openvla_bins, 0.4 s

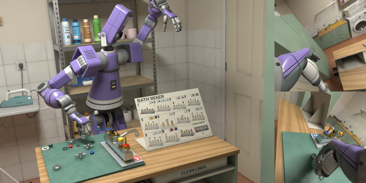R -311 250 1723, 7 97 24, 89 5 -45, 35, tips 15 22 124, 24 73 125, 6 72 125, -10 42 57. L 219 -404 1931, 6 97 24, -64 -14 75, 96, tips 15 12 123, 21 -106 124, 4 -106 125, -13 -107 122. Base. Camera 704, -7 -97 -24

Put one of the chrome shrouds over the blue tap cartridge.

145 88 103 131 179 141 53 128 128 128 128 128 128 128 128 128 128 128 128 128 128 128 128 128 128 255 128 128 128 128 128 128 128 128 128 128 128 128 128 128 128
